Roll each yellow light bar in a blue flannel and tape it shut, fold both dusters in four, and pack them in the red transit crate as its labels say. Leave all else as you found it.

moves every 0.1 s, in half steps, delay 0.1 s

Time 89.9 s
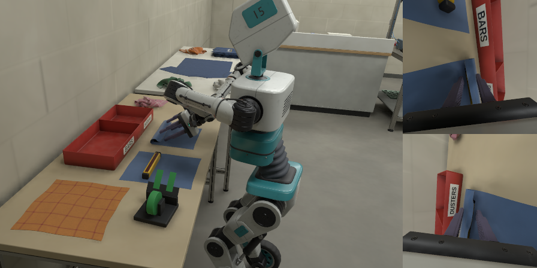C525 R465688678419557513556582491036e563616721 L460688643419557513444418509036e478609583

R512504497494500462500 L512504497494500464500e480482465
R518504499494500462505 L516502497494500462505
R520502499496500464500e483452485 L520500497494500464500
R520502499496500462505e485462487 L520502499496500464504
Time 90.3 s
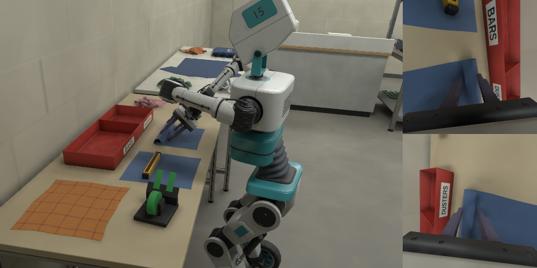C525 R469688678437577510576564488044e560603718 L463688643437577510424437512044e474606575

R520500495494500462500e479470483 L520502497496500464500
R520500495494502464500e477470481 L518502497494500464500
R516500497494500468500e475476480 L514500499494500468500
R510500497494500472500 L510500499496500474500
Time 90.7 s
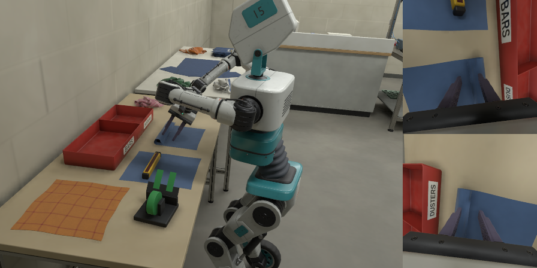C525 R473689677460591507590541486049e555596714 L467688642460591506410459514048e471607570

R506498498497500484500 L506500500499500484500
L502498500500500494503
L500500500
hold
